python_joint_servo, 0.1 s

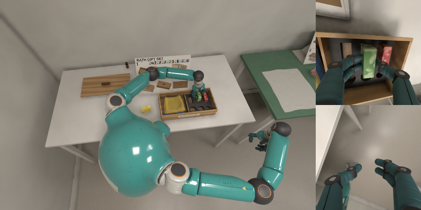R joints 80 74 -60 76 -87 94 -70, 530 -412 174, 1 1 -100, 0 -100 -1, 30, tips 0 -24 145, 12 23 147, -12 23 147. L joints 86 34 -67 67 -103 77 16, 607 67 84, 19 -12 -98, 81 -55 22, 22, tips 0 19 145, 12 -20 146, -12 -20 146. Torso joints 476. Base. Camera -65 -248 1101, 32 39 -86, 75 -66 -2
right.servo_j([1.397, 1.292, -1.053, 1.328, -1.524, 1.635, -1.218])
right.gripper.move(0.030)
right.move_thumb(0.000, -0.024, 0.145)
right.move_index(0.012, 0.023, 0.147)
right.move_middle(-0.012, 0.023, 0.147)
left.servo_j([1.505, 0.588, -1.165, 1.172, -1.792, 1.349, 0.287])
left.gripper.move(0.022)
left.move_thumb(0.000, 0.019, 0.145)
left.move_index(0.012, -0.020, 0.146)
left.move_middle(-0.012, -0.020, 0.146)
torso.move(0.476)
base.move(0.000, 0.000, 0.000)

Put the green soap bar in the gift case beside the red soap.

right.move_index(0.012, 0.023, 0.146)
left.servo_j([1.494, 0.589, -1.167, 1.182, -1.800, 1.334, 0.293])
left.gripper.move(0.007)
left.move_thumb(0.000, 0.005, 0.140)
left.move_index(0.012, -0.006, 0.142)
left.move_middle(-0.012, -0.008, 0.142)
